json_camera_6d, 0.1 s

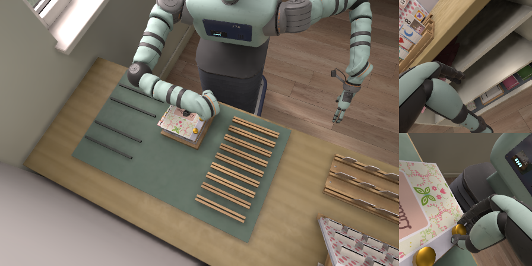R 35 -112 1101, 10 37 92, 6 -93 37, 14, tips 13 25 104, 17 53 106, 3 51 105. L 592 -96 1178, 10 37 92, 26 -91 33, 81, tips 13 10 103, 18 -89 104, 3 -90 105. Base. Camera 1832, -10 -37 -92
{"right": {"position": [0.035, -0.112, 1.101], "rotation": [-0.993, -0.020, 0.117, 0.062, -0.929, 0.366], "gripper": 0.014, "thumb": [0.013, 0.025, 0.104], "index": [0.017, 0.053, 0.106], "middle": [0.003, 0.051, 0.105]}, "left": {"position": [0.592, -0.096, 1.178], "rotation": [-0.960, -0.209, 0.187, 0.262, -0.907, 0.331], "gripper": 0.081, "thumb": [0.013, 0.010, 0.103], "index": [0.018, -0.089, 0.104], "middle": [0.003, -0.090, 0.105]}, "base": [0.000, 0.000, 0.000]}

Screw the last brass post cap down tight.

{"right": {"position": [0.034, -0.111, 1.101], "rotation": [-0.870, -0.417, 0.262, 0.482, -0.831, 0.279], "gripper": 0.000, "thumb": [0.015, 0.036, 0.101], "index": [0.017, 0.044, 0.103], "middle": [0.003, 0.049, 0.105]}, "left": {"position": [0.592, -0.096, 1.179], "rotation": [-0.960, -0.209, 0.187, 0.262, -0.907, 0.330], "gripper": 0.081, "thumb": [0.013, 0.010, 0.103], "index": [0.018, -0.089, 0.104], "middle": [0.003, -0.090, 0.105]}, "base": [0.000, 0.000, 0.000]}
